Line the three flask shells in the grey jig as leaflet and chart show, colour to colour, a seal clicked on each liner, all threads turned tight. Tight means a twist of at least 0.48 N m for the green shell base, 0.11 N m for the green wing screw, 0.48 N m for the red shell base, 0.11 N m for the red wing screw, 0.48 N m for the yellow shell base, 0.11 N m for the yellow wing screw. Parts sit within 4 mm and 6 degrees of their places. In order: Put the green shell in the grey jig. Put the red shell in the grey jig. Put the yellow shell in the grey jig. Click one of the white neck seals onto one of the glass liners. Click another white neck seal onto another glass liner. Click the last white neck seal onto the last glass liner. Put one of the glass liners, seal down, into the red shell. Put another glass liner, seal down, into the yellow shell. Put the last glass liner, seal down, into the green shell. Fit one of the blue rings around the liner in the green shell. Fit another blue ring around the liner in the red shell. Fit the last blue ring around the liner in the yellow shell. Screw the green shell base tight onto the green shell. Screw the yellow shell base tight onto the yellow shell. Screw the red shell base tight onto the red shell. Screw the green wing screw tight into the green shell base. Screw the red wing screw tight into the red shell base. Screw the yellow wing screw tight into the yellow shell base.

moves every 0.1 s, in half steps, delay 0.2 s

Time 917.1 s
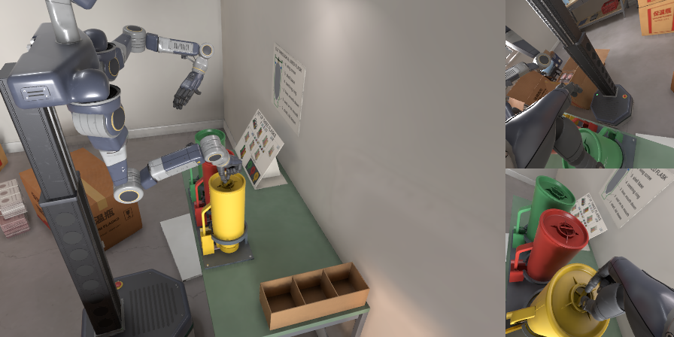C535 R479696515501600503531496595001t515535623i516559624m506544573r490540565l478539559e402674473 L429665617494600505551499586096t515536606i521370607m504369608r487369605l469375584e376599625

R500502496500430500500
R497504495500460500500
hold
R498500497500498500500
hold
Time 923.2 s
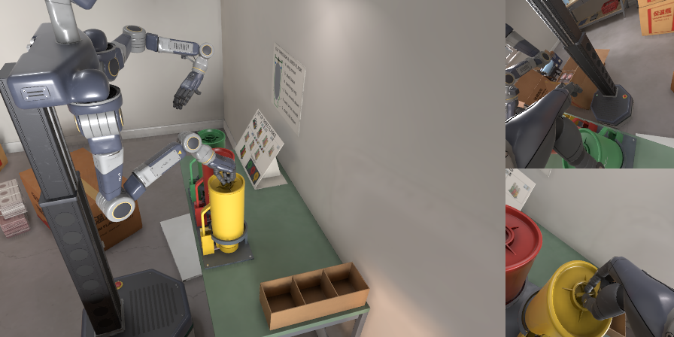C535 R478698513505600502596495528000t515540622i517556623m507544569r490540561l479540555e397677454 L429665617494600505551499586096t515536606i521370607m504369608r487369605l469375584e376599625

R500506500t501499500i499500500m500500497r500501498l500501498
R502506508t501498501i499501500
R503504512t501497501i499502501m500500501r499502500l500501500
R501500513t501499501i500501501r499501502l500500502
R500488507t501501500i500499500r500500501
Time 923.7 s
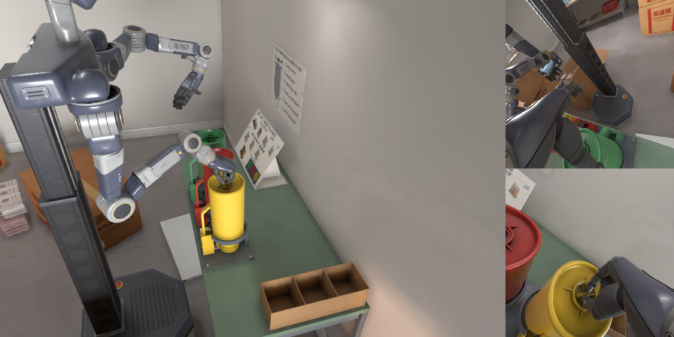C535 R478698513505600501596495527000t515537623i516557624m507544565r490541558l479541552e397677455 L429665617494600505551499586096t515536606i521370607m504369608r487369605l469375584e376599625

R499476498t499500500i500499500r500500501
R498462497t500502500i500499500m500500501r500500501
R498454497t499496501i499504501m500500504r500499503l500499503
R499468498
R499488498
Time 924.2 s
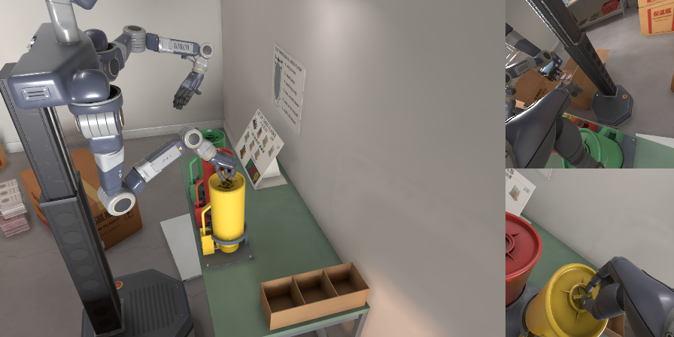C535 R479694515504600501596496527000t516536623i516558625m507544566r490542559l478541554e395676462 L429665617493600505551499586096t515536606i521370607m504369608r487369605l469375584e376599625

Rt500498500m499500502r500500502l500500502
Rm499500502r500500502
Rm500500502r500500502
Rm500500502r500500502l501500501
R493490492t500491500i500508500m500500502r500500502
